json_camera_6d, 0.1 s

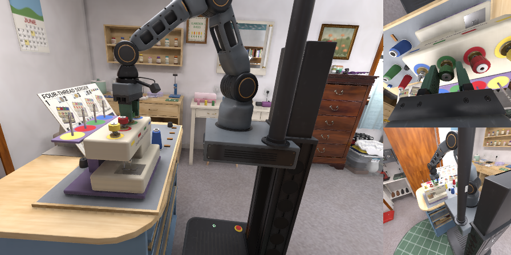R -208 -47 620, -5 94 33, -18 32 -93, 37. Base. Camera 406, 5 -94 -33
{"arm": {"position": [-0.208, -0.047, 0.620], "rotation": [0.982, 0.103, -0.157, -0.182, 0.319, -0.930], "gripper": 0.037}, "base": [0.000, 0.000, 0.000]}

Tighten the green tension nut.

{"arm": {"position": [-0.208, -0.047, 0.621], "rotation": [0.989, -0.002, 0.147, 0.139, 0.335, -0.932], "gripper": 0.016}, "base": [0.000, 0.000, 0.000]}
